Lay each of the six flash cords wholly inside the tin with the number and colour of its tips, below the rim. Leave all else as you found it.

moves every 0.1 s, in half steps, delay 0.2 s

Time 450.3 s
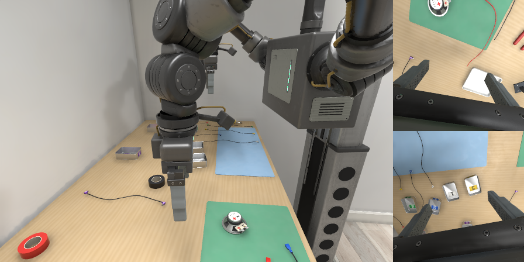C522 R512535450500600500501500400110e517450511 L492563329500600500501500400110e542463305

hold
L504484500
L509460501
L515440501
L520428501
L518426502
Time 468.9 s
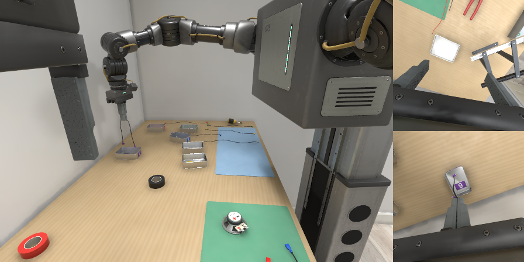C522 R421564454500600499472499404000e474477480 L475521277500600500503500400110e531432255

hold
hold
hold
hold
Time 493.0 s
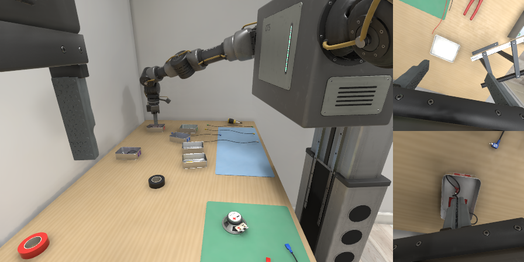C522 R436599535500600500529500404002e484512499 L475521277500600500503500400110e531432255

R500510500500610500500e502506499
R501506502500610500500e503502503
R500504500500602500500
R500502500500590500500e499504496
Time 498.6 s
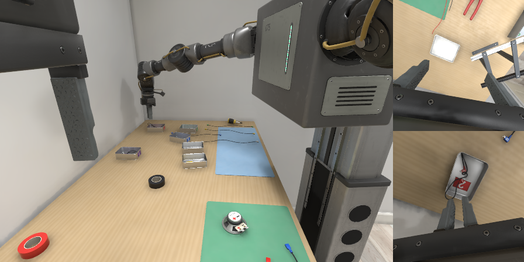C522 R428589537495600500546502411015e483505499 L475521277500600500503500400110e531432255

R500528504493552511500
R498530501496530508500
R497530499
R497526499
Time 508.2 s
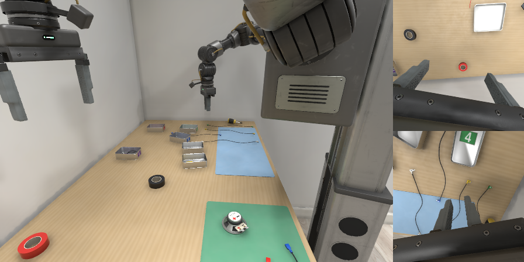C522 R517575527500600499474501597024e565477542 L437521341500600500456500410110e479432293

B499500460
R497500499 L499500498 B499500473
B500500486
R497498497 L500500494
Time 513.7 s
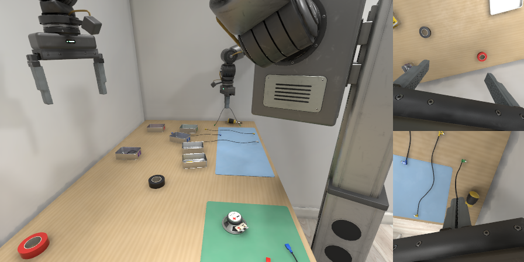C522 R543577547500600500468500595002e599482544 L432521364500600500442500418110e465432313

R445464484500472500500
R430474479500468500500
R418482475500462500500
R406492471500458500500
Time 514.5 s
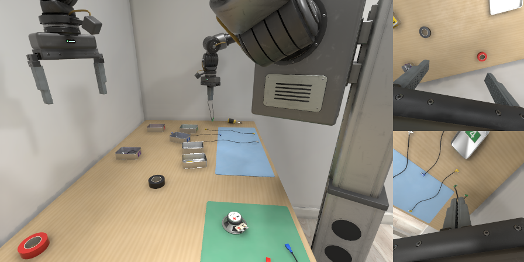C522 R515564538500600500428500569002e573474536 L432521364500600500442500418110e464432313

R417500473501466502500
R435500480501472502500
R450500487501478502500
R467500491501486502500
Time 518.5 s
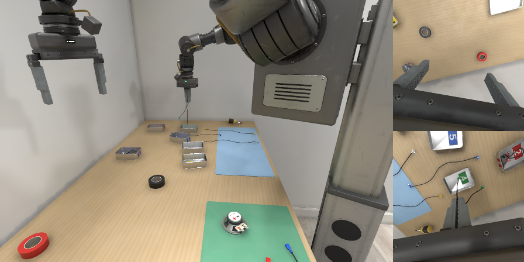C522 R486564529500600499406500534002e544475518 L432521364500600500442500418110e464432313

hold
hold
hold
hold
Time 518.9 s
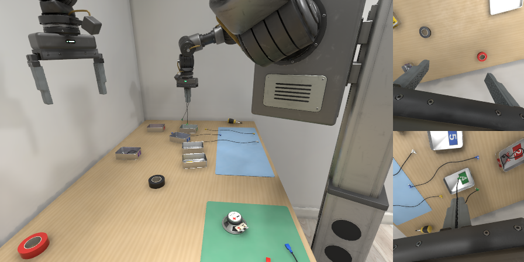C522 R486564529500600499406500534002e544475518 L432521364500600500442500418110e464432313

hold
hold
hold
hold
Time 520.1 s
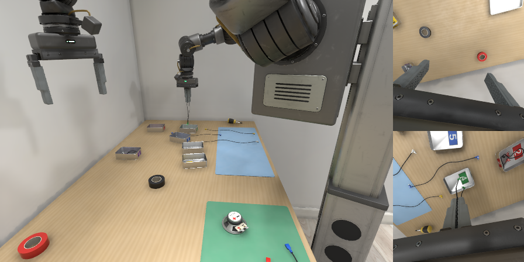C522 R486564529500600499406500534002e544475518 L432521364500600500442500418110e464432313

hold
hold
hold
hold
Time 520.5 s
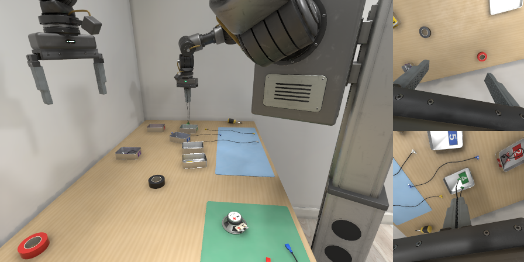C522 R486564529500600499406500534002e544475518 L432521364500600500442500418110e464432313

hold
hold
hold
hold
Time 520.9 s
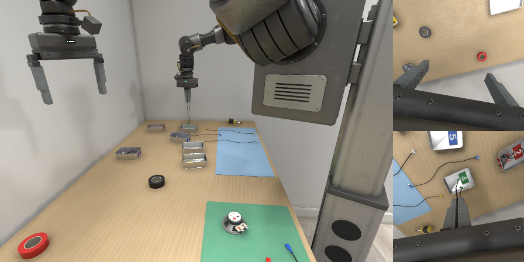C522 R486564529500600499406500534002e544475518 L432521364500600500442500418110e464432313

hold
hold
hold
hold
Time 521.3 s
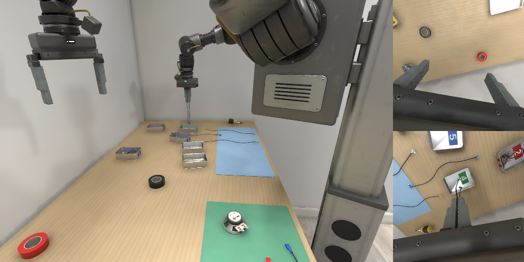C522 R486564529500600499406500534002e544475518 L432521364500600500442500418110e464432313

R500510500
R500524500503500501500
R500544500503502501500
R500560500500506500500
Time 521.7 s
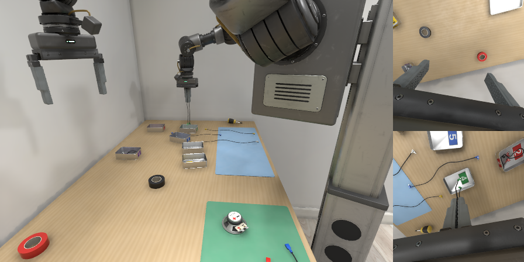C522 R486564529500600499406500534002e544476518 L432521364500600500442500418110e464432313

R500568500500520500500
R500566500500538500500
R500554500500564500500
R500538500501584502500
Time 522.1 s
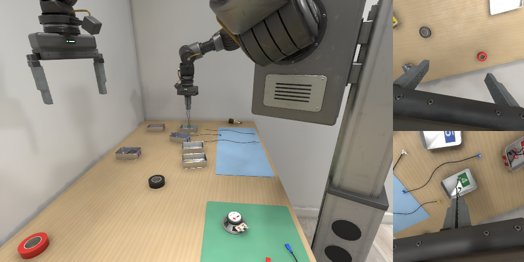C522 R486574529500600500407500537002e543484518 L432521364500600500442500418110e464432313

R500526500501600502500
R502518499500606500500
R500516500500610500500
R500514500500610500500e497518497
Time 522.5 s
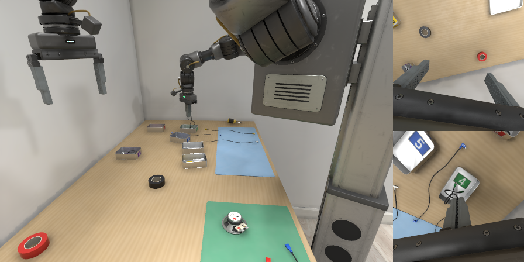C522 R486586529500600500447500585002e542494517 L432521364500600500442500418110e464432313

R500514500500612500500e499510496
R500514500501612502500e498512501
R500516500501610502500e500514500
R500514500500610500500e500516494
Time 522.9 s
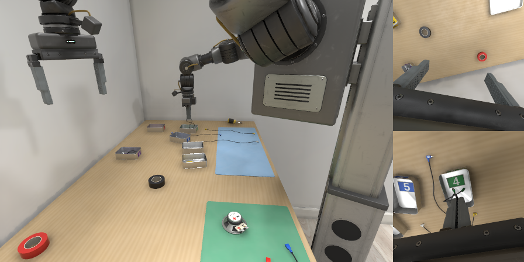C522 R486588529500600500517500599002e542498516 L432521364500600500442500418110e464432313

R500514500500612500500e498516494
R500516500500612500500e500516494
R500516500500610500500e497514493
R500514500500610500500e499516492
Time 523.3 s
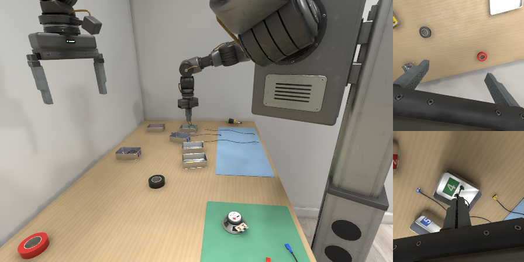C522 R486592529500600500590500544002e542502516 L432521364500600500442500418110e464432313

R502514499500610500500e498516494
R502514499500612500500e498516494
R500514500500612500500e500514494
R500516500501610502500e499518496
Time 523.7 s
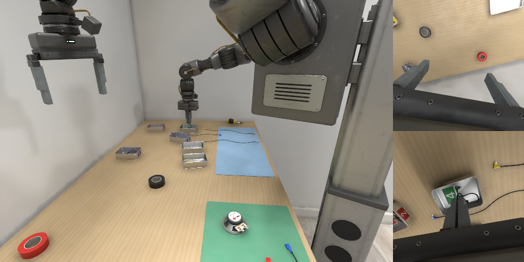C522 R486595529500600500593500463002e541505514 L432521364500600500442500418110e464432313

R500516500501610502500
R500514500498612501500
R502514499498610501500
R500514500500612500500
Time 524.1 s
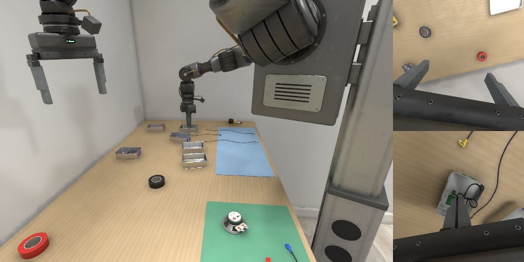C522 R486599529500600501535501406002e541509513 L432521364500600500442500418110e464432313

R501510502500612500500
R502506499500610500500
R500504500500604500500
R499504498500592500500
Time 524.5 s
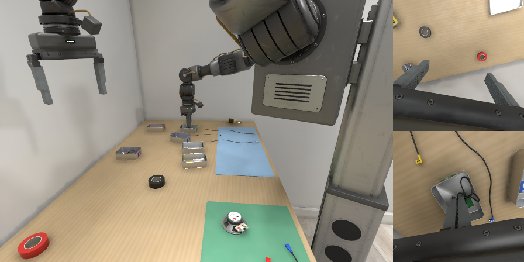C522 R486602529500600500454500411002e540514511 L432521364500600500442500418110e464432313

R499502498500562500500
R500500500501532502500
R500500500501512502500
hold
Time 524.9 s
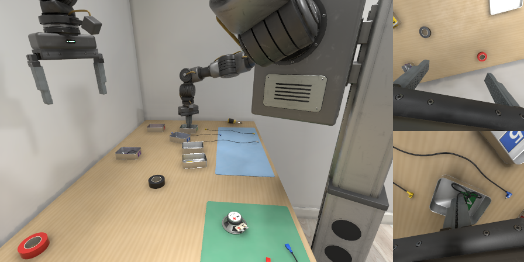C522 R486602529500600500411500455002e540516509 L432521364500600500442500418110e464432313

R500500500
hold
hold
hold
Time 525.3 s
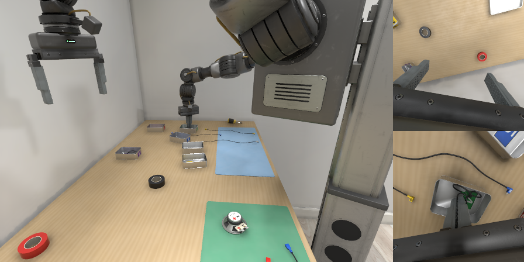C522 R486602529500600501407500463002e541516510 L432521364500600500442500418110e464432313

R500502500
R500506500499500498500
R500508500
R500510500
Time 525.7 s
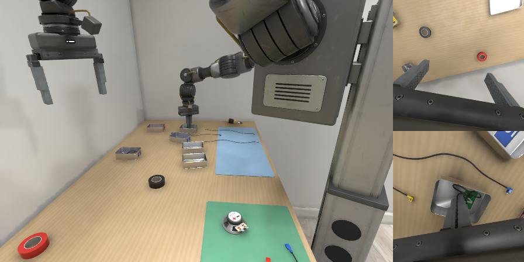C522 R486602529500600501407500462002e541516510 L432521364500600500442500418110e464432313

R500510500
R502510499
R500508500498490501512
R501506502498472501500
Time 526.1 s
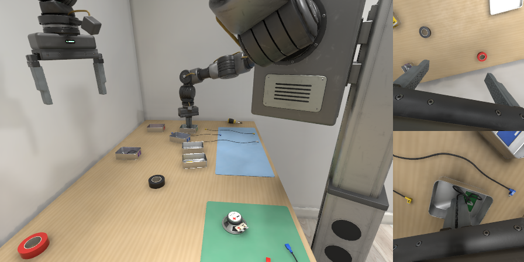C522 R486605529501600500407501463002e538517507 L432521363500600500442500418110e464432313

R500502500500452500500
R500502500502436499500
R501502502500444500500
R501500502500510500500
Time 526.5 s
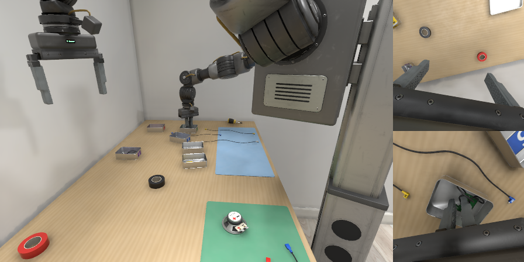C522 R486605529500600500417500445014e537517506 L432521363500600500442500418110e464432313

R500500500
hold
hold
hold
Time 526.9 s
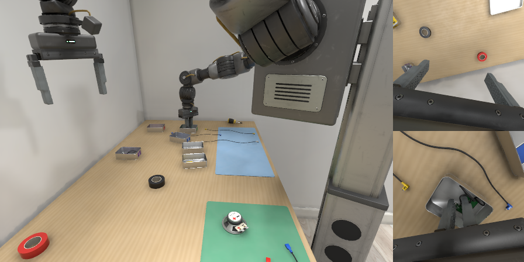C522 R486606529500600500422500437014e538517506 L432521364500600500442500418110e464432313

hold
hold
hold
R500486500500488500500
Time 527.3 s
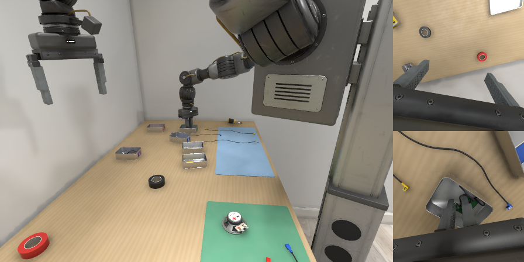C522 R486606529500600500422500438014e538517507 L432521364500600500442500418110e464432313

R500470500498472501500
R498450501498452501500
R495436498500430500500
R488436496500410500500
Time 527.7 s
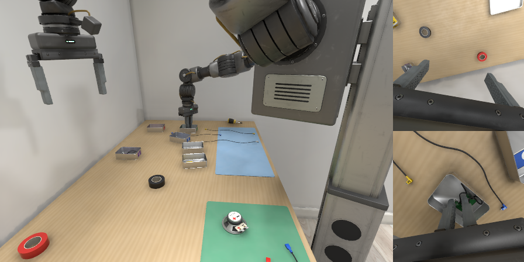C522 R486603529500600500428500430014e539515509 L432521364500600500442500418110e464432313

R483444496500402500500e487448500
R481452494500404500500e486440497
R485460495500416500500e489444498
R492474496500446500500e494462500
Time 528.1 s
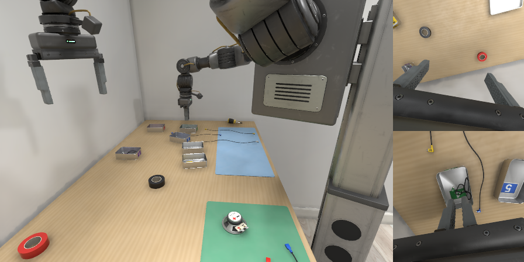C522 R483588528500600500492500400014e539506512 L432521364500600500442500418110e464432313

R497488499500476500500e494482500
R498498501500492500500e495492498
hold
R500500500
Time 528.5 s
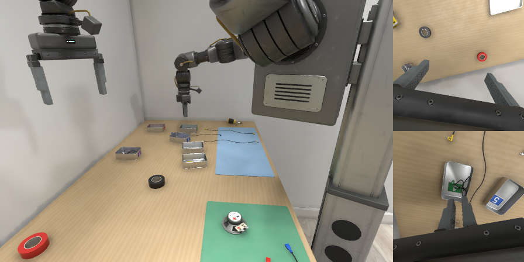C522 R481584528500600500526500403014e537498512 L432521363500600500442500418110e464432313

hold
hold
R509512495500518500497
R517530489500538500500e520508520
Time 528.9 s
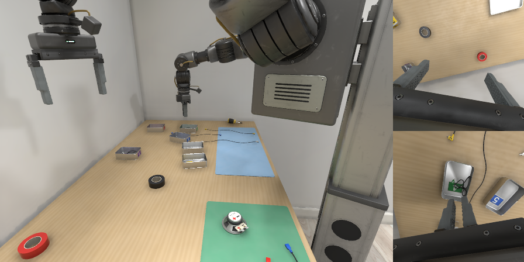C522 R481584528500600500526500404014e537497511 L432521364500600500442500418110e464432313

R526550484500554500497e526518524
R528560483500558500500
R519558489498538501497
R509544496498516501500
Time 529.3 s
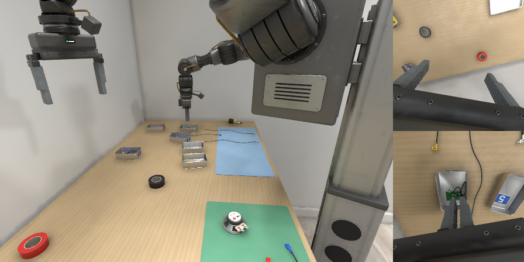C522 R485592525500600500496500400007e540499515 L432521364500600500442500418110e464432313

R502522499500504500506
hold
hold
hold
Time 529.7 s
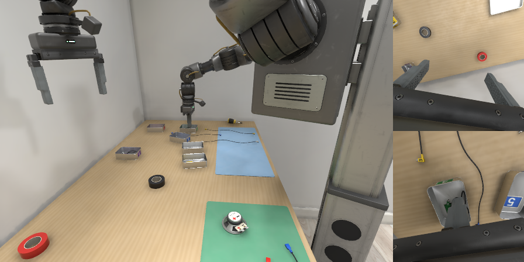C522 R487599524500600500484500401002e542506515 L432521364500600500442500418110e464432313

hold
hold
hold
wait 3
R499500498
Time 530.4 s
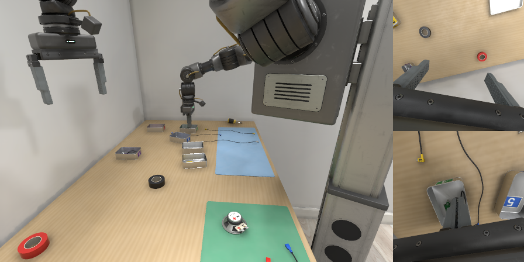C522 R487599524500600500484500401002e542506515 L432521364500600500442500418110e464432313

hold
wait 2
R500502500
R501506502
R501510502
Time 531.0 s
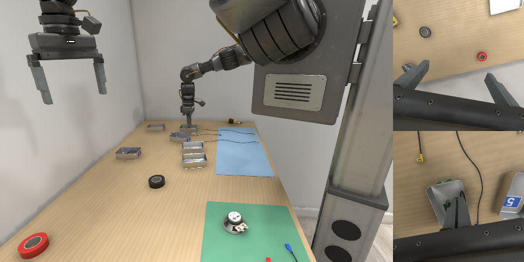C522 R487599524500600500484500401002e542506515 L432521364500600500442500418110e464432313

R500510500
R499510498
R502510499
R502510499
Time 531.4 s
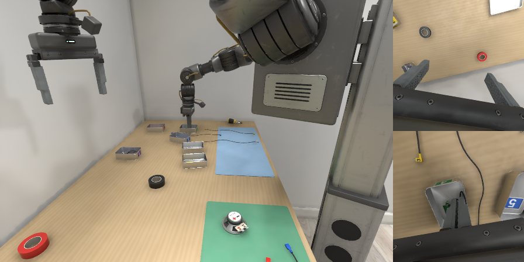C522 R487601524500600500484500401002e542507514 L432521364500600500442500418110e464432313

R500510500
R500510500
R500510500
R500508500
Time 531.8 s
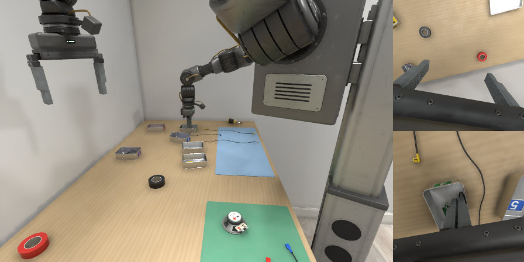C522 R487603524500600500484500401002e541509514 L432521364500600500442500418110e464432313

hold
hold
hold
R500486500501488502500
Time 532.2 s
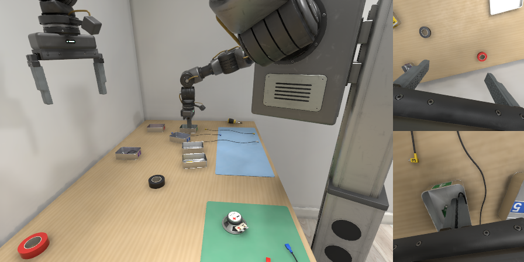C522 R487605524500600500484500401002e541510513 L432521364500600500442500418110e464432313

R498470501503472501500
R497450503502448499500
R497438503500426500500
R493436503500410500500e497438510
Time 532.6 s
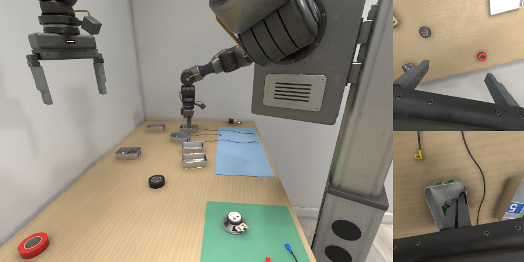C522 R487603524499600500490500400002e542507515 L432521364500600500442500418110e464432313

R487444500500400500500e487436499
R487454500502404499500e486446492
R490464502502420499500e493462492
R494478500499450498500
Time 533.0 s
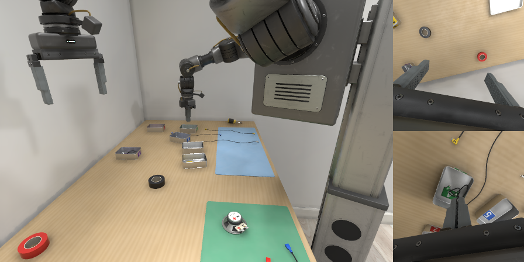C522 R485589525499600500555501417002e541495516 L432521364500600500442500418110e464432313

R496490501499478498500
hold
hold
hold
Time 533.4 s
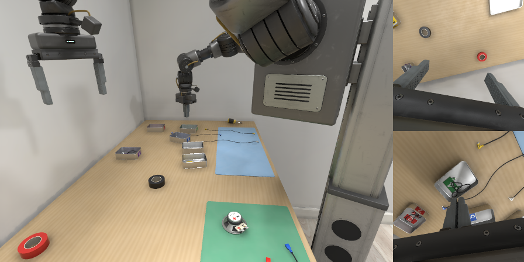C522 R484584525500600500584500445002e540489515 L432521363500600500442500418110e464432313

R507504491499514503517
R516510479498530501500
R529520464498556501500
R537530452500580500500
